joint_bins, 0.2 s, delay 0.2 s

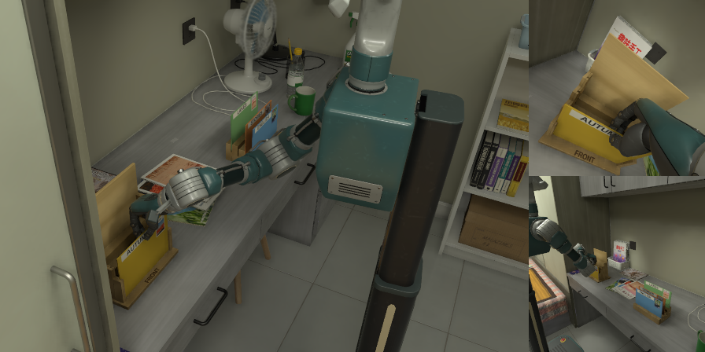R joints 34 10 -63 99 -7 -93 74, 518 72 895, 11 0 -99, 97 -22 11, 0, tips 14 40 124, 24 53 126, 6 55 125, -10 42 57, -22 41 52. Torso joints 787. Base. Camera -4 965 1808, 20 -79 -58, -96 -28 6

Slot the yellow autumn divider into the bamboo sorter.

128 128 128 128 128 128 128 10 128 126 128 128 130 128 128 130 128 128 128 128 128 128 128 128 128 128 128
